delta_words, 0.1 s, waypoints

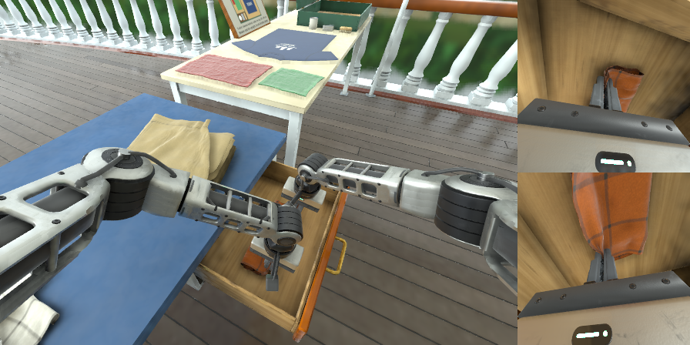R 117 576 405, -7 99 12, -90 -12 43, 3. L 30 578 237, -10 99 5, -90 -12 43, 4. Base. Head 2 45. Camera 1268, 0 71 71, 100 0 0

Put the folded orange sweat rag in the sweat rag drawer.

R right 5 down 6 near 3 tipnear 1 tipright 2 close 2 L right 4 down 5 near 2 tipnear 1 tipright 2 close 3 B500500500 E498501
